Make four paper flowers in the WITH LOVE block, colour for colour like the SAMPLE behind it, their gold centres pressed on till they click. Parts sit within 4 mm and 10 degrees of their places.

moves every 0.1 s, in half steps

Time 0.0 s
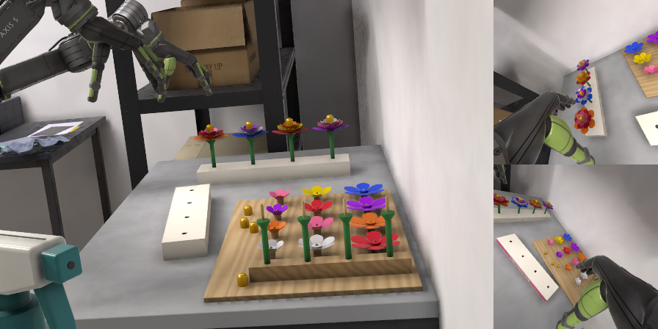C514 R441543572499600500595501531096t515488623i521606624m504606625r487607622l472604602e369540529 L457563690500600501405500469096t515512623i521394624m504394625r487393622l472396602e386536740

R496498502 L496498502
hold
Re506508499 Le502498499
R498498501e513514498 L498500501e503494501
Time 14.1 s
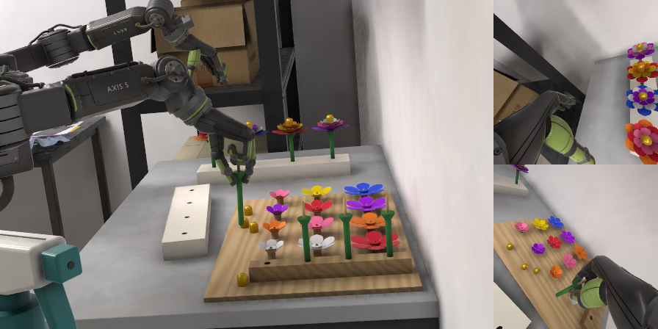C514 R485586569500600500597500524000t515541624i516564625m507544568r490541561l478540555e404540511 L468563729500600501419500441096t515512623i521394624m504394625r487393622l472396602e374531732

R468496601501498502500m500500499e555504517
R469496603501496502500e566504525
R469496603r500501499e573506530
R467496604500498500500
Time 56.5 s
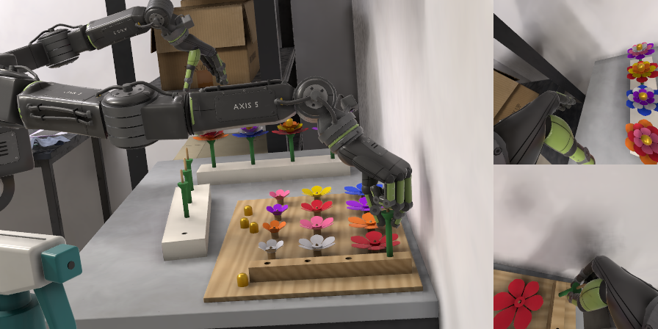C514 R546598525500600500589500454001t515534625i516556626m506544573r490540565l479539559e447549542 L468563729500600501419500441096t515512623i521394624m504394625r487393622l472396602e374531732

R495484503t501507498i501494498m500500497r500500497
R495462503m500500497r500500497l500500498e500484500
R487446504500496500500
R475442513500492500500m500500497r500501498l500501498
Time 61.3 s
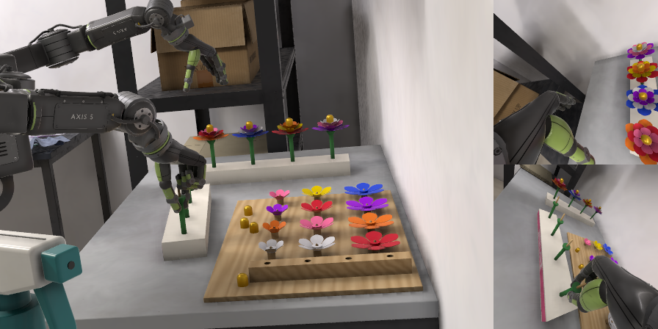C514 R458598578500600503560498580000t515535624i516556626m507544567r490542559l478540554e388535509 L468562729500600501419500441096t515512623i521394624m504394625r487393622l472396602e374531732

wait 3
R498498501
Rt502506499
hold
hold
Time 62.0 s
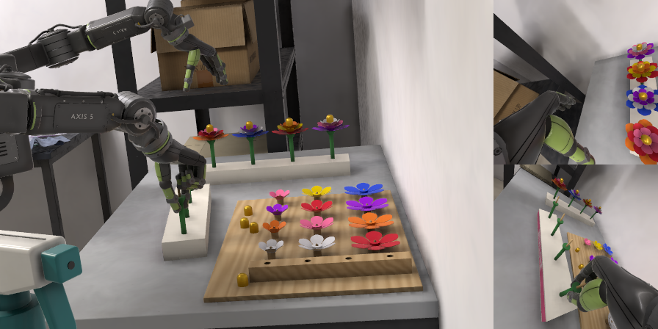C514 R458598578500600503561498580000t516535625i516556626m507544567r490542559l478540554e388535509 L468563729500600501419500441096t515512623i521394624m504394625r487393622l472396602e374531732

R498498501t500503499i500497499
R498496501t499500500i500499500
Rt500498500i500502500
R498494501t500496500i500504500
Rt500490499i499512499m500500502r500499502l500500501
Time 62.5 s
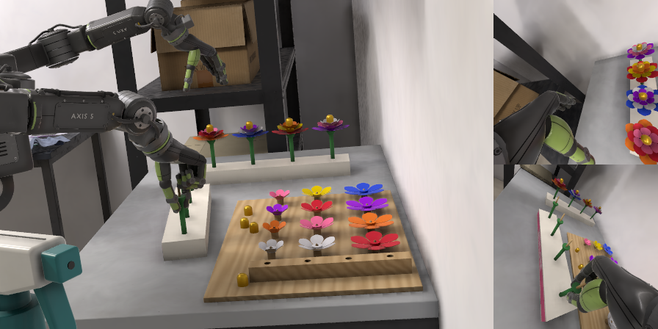C514 R458598578500600503560498580004t515532625i516558626m507544567r490542559l478540554e388535509 L468563729500600501419500441096t515512623i521394624m504394625r487393622l472396602e374531732

R498492501t500479499i499523499m500499503r500500502l501499503
R496484502t500471500i499531500m500499504r500500503l501498503
R498476501t500475500i500527500m500499504r500500503l501499503
R505468497499502498500m500500504l500500502
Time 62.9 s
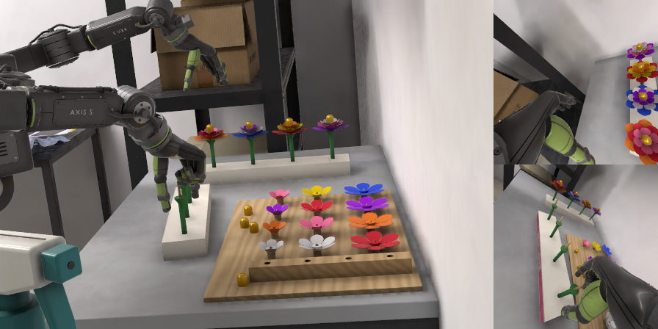C514 R458595578500600503560498580048t515504625i515590626m507543571r490541563l479539557e388535509 L468563729500600501419500441096t515512623i521394624m504394625r487393622l472396602e374531732

R521468492500506500500r500500502
R548484480500514500500r500500502l500500502
R577502471500522500500
R591512468500528500500r500499501
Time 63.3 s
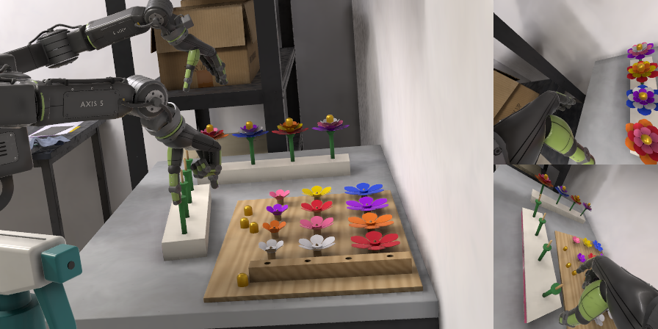C514 R469592574500600503568498573057t515498624i515596625m507543574r490541565l479539559e393535510 L467562729500600501419500441096t515512623i521394624m504394625r487393622l472396602e374531732

R593512467500530500500m500500501
R589512467497532499500r500499501e555510511
R585510469497534499500
R583510470499536498500
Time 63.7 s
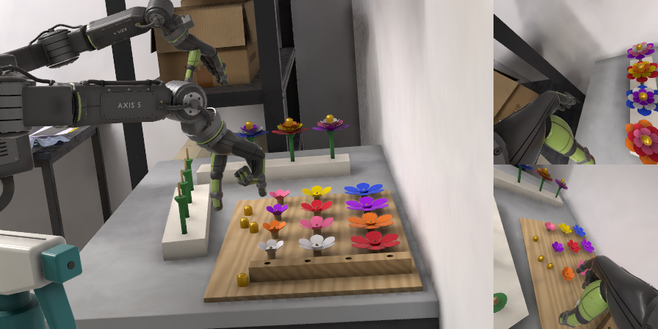C514 R489595567499600502583499555057t515498624i515596625m507543574r490540566l479539560e406536512 L468563729500600501419500441096t515512623i521394624m504394625r487393622l472396602e374531732

R582510468499536498500
R581510469497536499500
R581510471497536499500
R581510471499534498500
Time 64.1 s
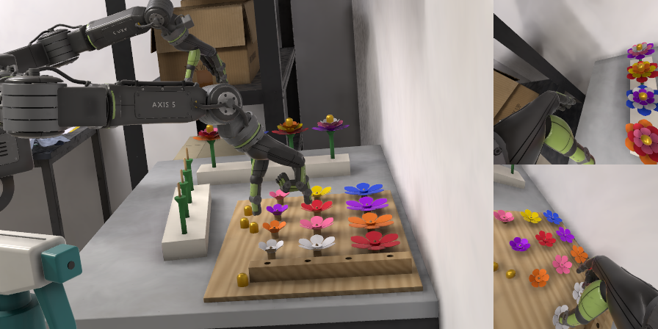C514 R507598560499600501595500531057t515498624i515596625m507543574r490540566l479539560e418538517 L468563729500600501419500441096t515512623i521394624m504394625r487393622l472396602e374531732

R583510470499534498500
R586512466497534499500
R588512465497534499500
R589510467497532499500
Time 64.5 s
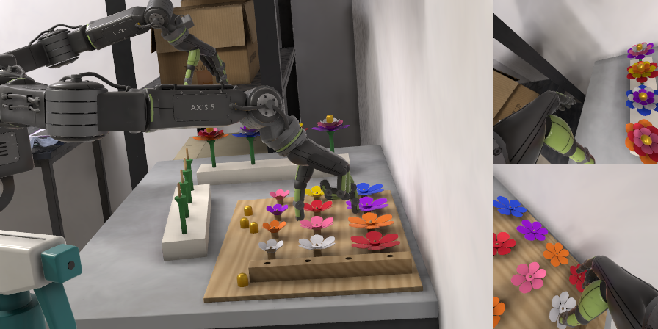C514 R527602553499600501600501507057t515498624i515596625m507543574r490540566l479539560e431543525 L468563729500600501419500441096t515512623i521394624m504394625r487393622l472396602e374531732

R585510469497528499500
R570508474498520496500
R548506480498514496500
R523500488
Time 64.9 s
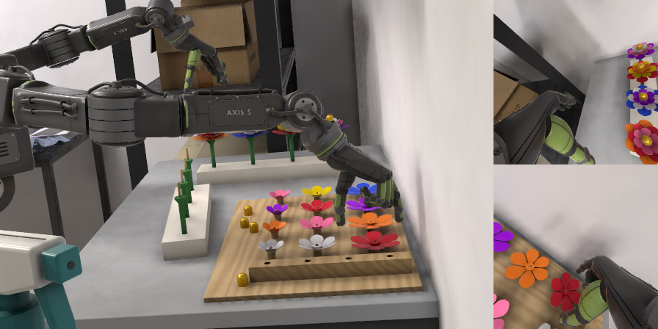C514 R543604548499600501600501491057t515498624i515596625m507543574r490540566l479539560e443548536 L468563729500600501419500441096t515512623i521394624m504394625r487393622l472396602e374531732

hold
hold
hold
hold
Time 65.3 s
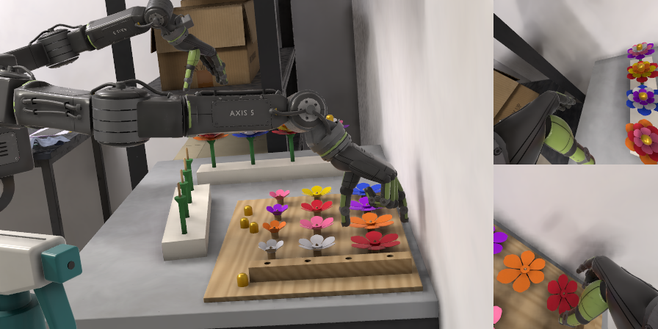C514 R544604547500600500599500490057t515498624i515596625m507543574r490540566l479539560e444548537 L468562729500600501419500441096t515512623i521394624m504394625r487393622l472396602e374531732

hold
R496514502
R496530500500498500500
R496536500
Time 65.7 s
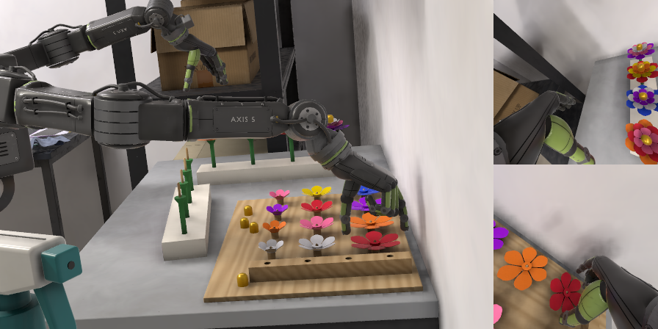C514 R543609547500600500600500491057t515498624i515596625m507543574r490540566l479539560e444549537 L468563729500600501419500441096t515512623i521394624m504394625r487393622l472396602e374531732

R498532501
R498524501
R496516500
R496506500e507498505
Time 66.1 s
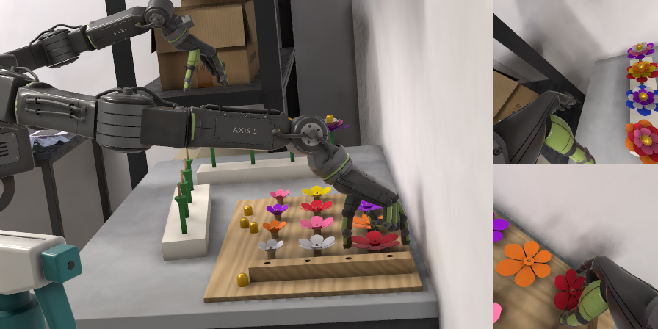C514 R543615547500600500600500491057t515498624i515596625m507543574r490540566l479539560e444551538 L468563729500600501419500441096t515512623i521394624m504394625r487393622l472396602e374531732

R496500502
hold
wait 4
R496494500
hold
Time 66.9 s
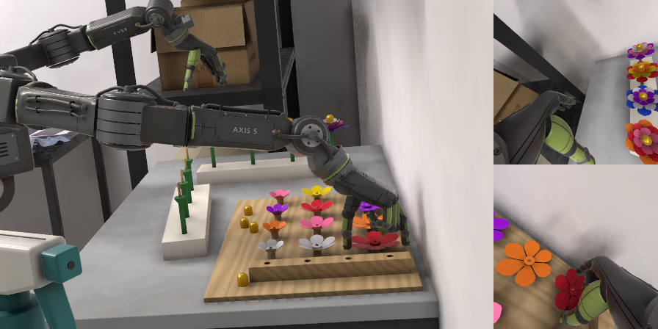C514 R543615547500600500600500491057t515498624i515596625m507543574r490540566l479539560e445550538 L468563729500600501419500441096t515512623i521394624m504394625r487393622l472396602e374531732

hold
R496496502
hold
Rt500505500i500495500
hold
Rt500505500i500495500
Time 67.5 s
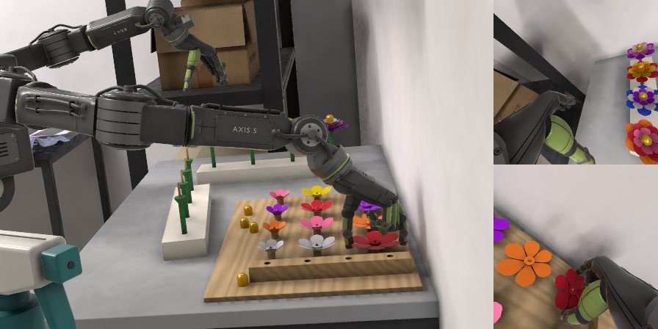C514 R543614547500600500600500491050t515502624i515591625m507543574r490540566l479539560e445550538 L468563729500600501419500441096t515512623i521394624m504394625r487393622l472396602e374531732

Rt500505500i500495500
Rt500505500i500495500
Rt500501500i500495500
R496496502t500499500i500495500
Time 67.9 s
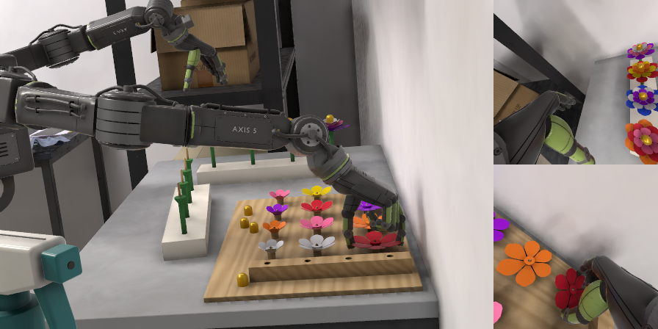C514 R543614547500600500600500491045t515505624i515586625m507543574r490540566l479539560e445550538 L468563729500600501419500441096t515512623i521394624m504394625r487393622l472396602e374531732

Rt500503500i500498500m500500499
R496492502t500505500m500500498r500500498l500501498
R496486500i500499500m500500497r500500497
R496480500
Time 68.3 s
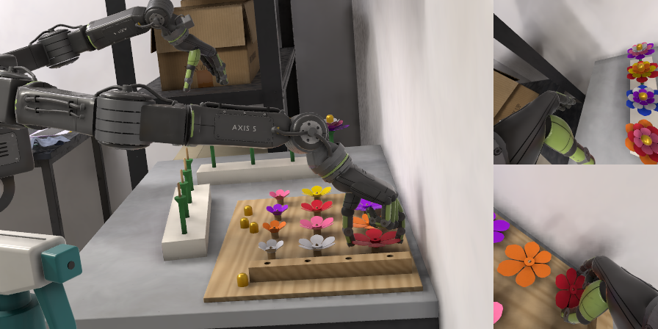C514 R543613547500600500600500491044t515506624i515586625m507543572r490540564l479540558e444550538 L468563729500600501419500441096t515512623i521394624m504394625r487393622l472396602e374531732

R496474500i500497500m500500498l500500499
R492466506500498500500r500501499
R485458514500496500500
R470458533500490500500
